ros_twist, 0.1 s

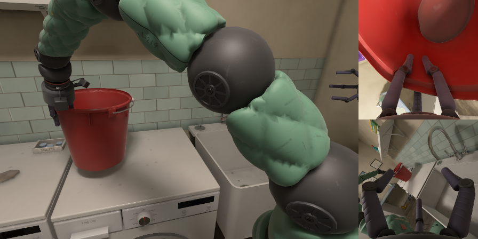R 494 -410 1217, 67 74 -7, 71 -66 -23, 102. L 574 634 1127, 38 18 -91, -18 -95 -26, 27. Camera -118 415 1393, 89 -24 -39, -26 -97 2

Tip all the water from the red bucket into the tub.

right_twist: {linear: {x: 0.000, y: 0.000, z: 0.000}, angular: {x: 0.00, y: 0.00, z: 0.00}}
right_gripper: {position: 0.102}
left_twist: {linear: {x: -0.005, y: -0.005, z: -0.001}, angular: {x: -0.11, y: -0.07, z: -0.02}}
left_gripper: {position: 0.000}
